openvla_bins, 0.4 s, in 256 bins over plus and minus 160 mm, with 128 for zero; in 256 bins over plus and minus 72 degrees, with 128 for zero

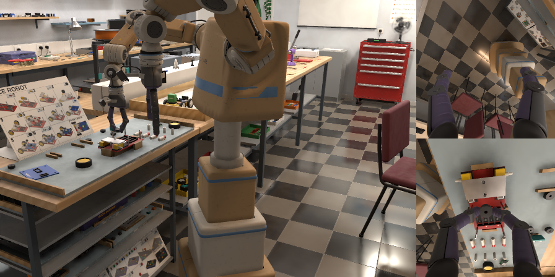R -370 -41 1627, -1 95 32, -81 -20 55, 18, tips 0 -17 145, 0 18 146. L -145 -44 1035, -1 95 32, -24 -31 92, 126, tips 0 75 146, 0 -74 147. Base. Camera 588, 2 -95 -32

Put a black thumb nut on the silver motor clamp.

120 138 116 128 123 127 7 128 128 128 128 128 128 128 128 128 128 128 128 255 128 128 128 128 128 128 128 128 128
